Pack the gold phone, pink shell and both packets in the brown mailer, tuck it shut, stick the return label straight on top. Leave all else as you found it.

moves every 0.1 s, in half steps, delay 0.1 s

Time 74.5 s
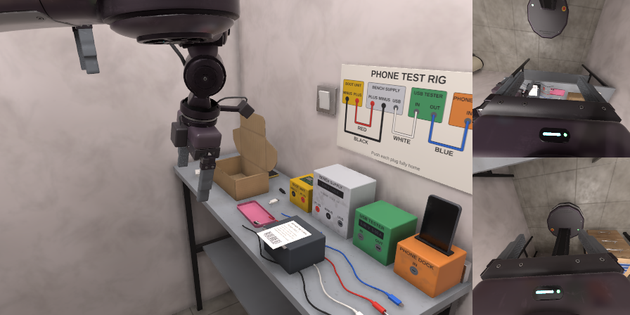C520 R476563396481597514543521412110e489484314 L429510410500600500452500588110e365421454

R522496494487496481500e498470533
R521494495490496483500e496470529
R516496495492498487500e496476522
R514496495494498491500e497484518
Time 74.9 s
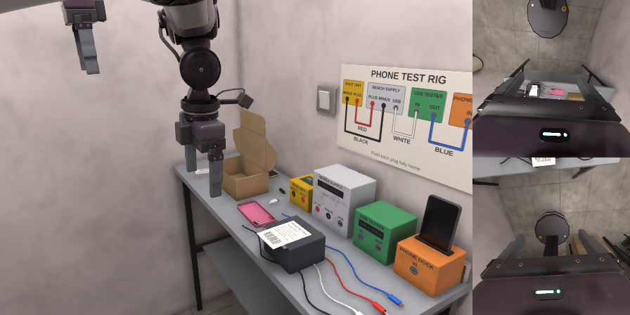C520 R481563394495600503548505412110e488476321 L429510410500600500452500588110e365422454

R508496496496500495500
hold
hold
hold
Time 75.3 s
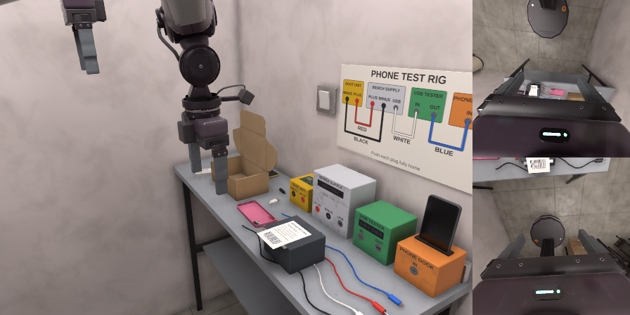C520 R483563394500600500548500412110e488474323 L429510410500600500452500588110e365422454

hold
hold
R494498498
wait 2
R498498499
B502502499
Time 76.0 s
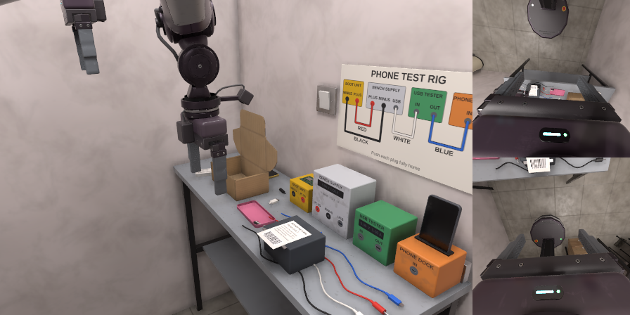C520 R483563394500600500548500412110e488474323 L429510410500600500452500588110e365422454

B507505497
B514509495
B521514493
B527519490
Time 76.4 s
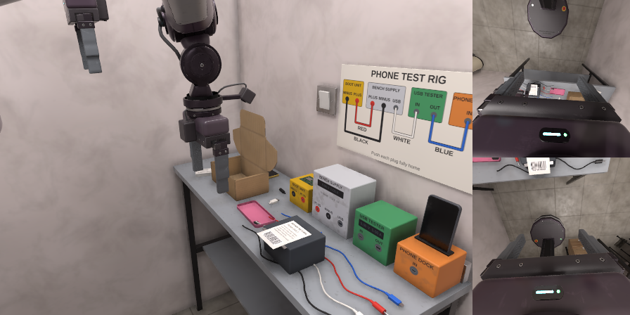C520 R485562395500600501547500412110e489474326 L431509411500600500453500588110e368422457

B533522488
B538525486
B541527485
B544529484
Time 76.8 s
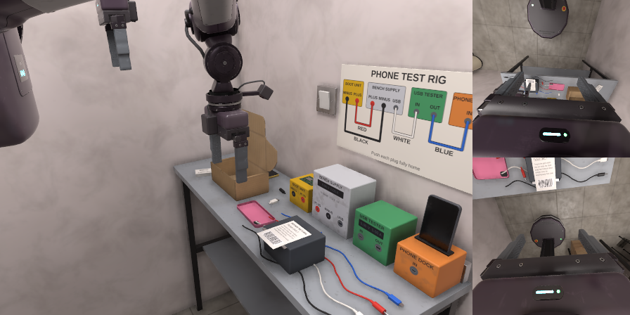C520 R494563407500600500544500410110e496474337 L441510426500600500456500590110e379422473

B547531483
B548532482
B548532482
B548532482
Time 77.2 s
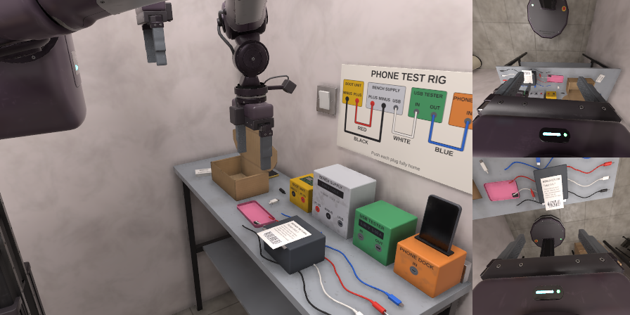C520 R508563422500600500539500408110e506474352 L456510443500600500461500592110e397422494

B547531483
B544529484
B540527485
B537525486
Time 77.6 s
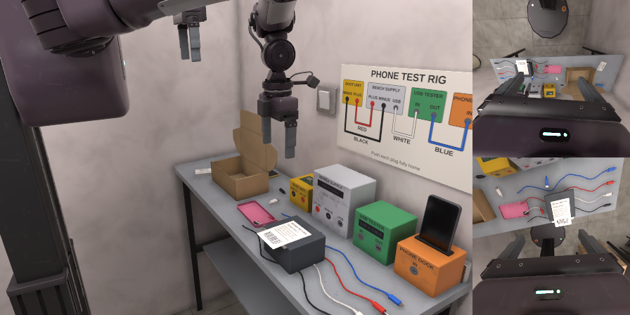C520 R523563437500600500534500406110e517474366 L473510461500600500465500594110e416422514

B532521488
B526517490
B520514493
B514510495
